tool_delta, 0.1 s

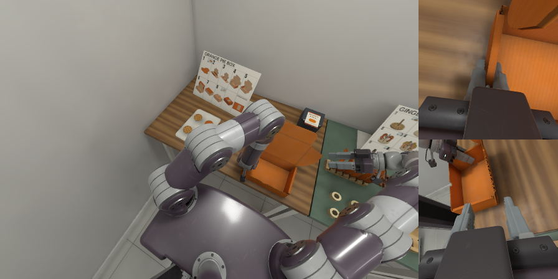R 532 633 295, -75 59 30, 53 26 81, 50. L 209 798 370, 23 88 41, 87 0 -49, 13. Base. Camera 836, 0 84 54, 100 0 0

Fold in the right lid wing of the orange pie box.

R501499502 L500498501500500500495 B500500500
